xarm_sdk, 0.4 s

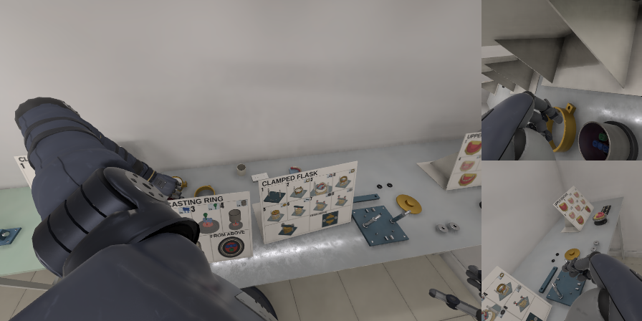R 429 -254 361, 41 73 -55, 86 -51 -2, 96, tips 15 -12 123, 21 106 124, 4 106 125, -13 107 122, -28 104 102. L 215 542 91, 33 5 -94, -19 98 -1, 41, tips 15 -8 124, 15 -85 126, 6 -43 74, -10 -40 66, -21 -39 60. Base. Head 41 49. Camera 107 51 787, 50 43 -75, 66 -75 0
right.set_servo_cartesian([429.3, -254.2, 360.9, -177.7, -56.8, 57.6])
right.set_gripper_position(850)
right.move_thumb(14.9, -12.0, 123.1)
right.move_index(21.1, 105.6, 124.2)
right.move_middle(3.9, 106.3, 125.3)
right.move_ring(-12.5, 106.7, 121.6)
right.move_little(-28.1, 104.4, 102.2)
left.set_servo_cartesian([214.6, 542.1, 90.7, -179.4, 19.6, -168.9])
left.set_gripper_position(364)
left.move_thumb(14.7, -8.1, 124.4)
left.move_index(14.9, -85.1, 125.6)
left.move_middle(5.9, -43.2, 74.1)
left.move_ring(-9.7, -40.2, 65.6)
left.move_little(-21.4, -39.2, 59.9)
base.move(0.0, 0.0, 0.0)
head.move(41.2, 48.8)

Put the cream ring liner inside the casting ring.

right.set_servo_cartesian([430.2, -253.8, 360.7, -177.7, -56.8, 57.5])
left.set_servo_cartesian([302.6, 515.2, 93.5, -179.3, 19.2, -164.6])
left.set_gripper_position(367)
left.move_thumb(14.7, -7.7, 124.4)
left.move_index(14.9, -85.3, 125.6)
left.move_middle(5.9, -43.2, 74.2)
left.move_ring(-9.7, -40.3, 65.8)
left.move_little(-21.0, -39.3, 59.4)
base.move(-0.2, 0.0, 0.0)
head.move(41.1, 48.8)
